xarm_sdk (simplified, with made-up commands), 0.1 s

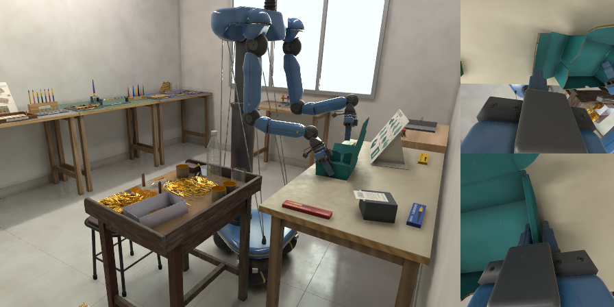R 499 -148 29, 56 4 -83, 7 -100 0, 24. L 470 209 121, 8 -27 -96, 5 -96 27, 0. Base. Camera 908 -1681 596, -53 79 -30, 83 56 2
right.set_servo_cartesian([498.7, -148.4, 28.9, -179.8, -34.0, 3.8])
right.set_gripper_position(215)
left.set_servo_cartesian([470.2, 208.8, 121.4, 164.0, -3.5, 4.2])
left.set_gripper_position(0)
base.move(0.0, 0.0, 0.0)

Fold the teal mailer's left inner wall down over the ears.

right.set_servo_cartesian([500.1, -150.0, 17.8, -180.0, -35.0, 3.7])
right.set_gripper_position(133)
left.set_servo_cartesian([471.5, 224.1, 80.5, 154.7, -1.3, 4.1])
